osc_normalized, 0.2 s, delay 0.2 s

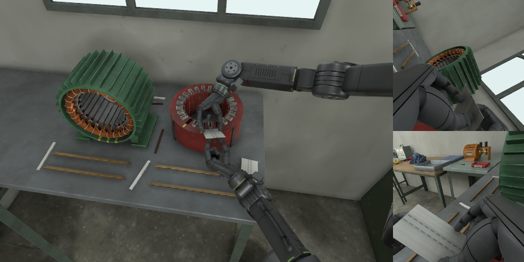R 561 -61 143, -53 53 -66, 68 73 3, 31, tips 13 4 104, 13 59 105, 5 37 58, -8 34 51, -18 33 47. L 511 -23 158, 66 -66 36, -71 -71 0, 9, tips 12 -24 104, 13 -54 105, 5 -37 62, -8 -33 56, -18 -33 50. Base. Camera 248 386 742, 42 -52 -75, -78 -63 0

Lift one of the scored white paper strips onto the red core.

[0.000, 0.000, 0.000, 0.000, 0.000, 0.000, -0.34, 0.000, -0.029, -0.005, -0.001, 0.059, -0.010, 0.000, -0.001, 0.022, 0.000, 0.000, 0.000, 0.000, 0.000, 0.006, 0.000, 0.000, 0.000, 0.000, 0.000, 0.000, 0.75, 0.000, 0.000, 0.000, 0.000, 0.000, 0.000, 0.000, 0.000, 0.000, 0.000, 0.000, 0.000, 0.000, 0.000, 0.000, 0.000, 0.000, 0.000]
